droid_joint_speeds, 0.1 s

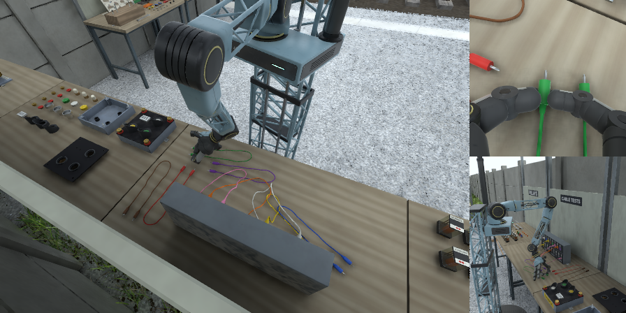R joints -20 82 -7 131 42 -54 127, 454 -103 23, 39 -54 -74, -77 -63 6, 6, tips 0 -20 159, 30 118 162, 0 10 160, -30 120 161. Torso joints 821. Camera 781 546 855, -43 -46 -78, -70 71 -3

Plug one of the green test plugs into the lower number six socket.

[-0.04, -0.16, 0.02, 0.17, 0.03, -0.01, 0.00, 1.00, 0.000, -0.018, 0.012, 0.000, -0.023, 0.018, 0.000, 0.040, 0.030, 0.000, -0.021, 0.019, 0.028]
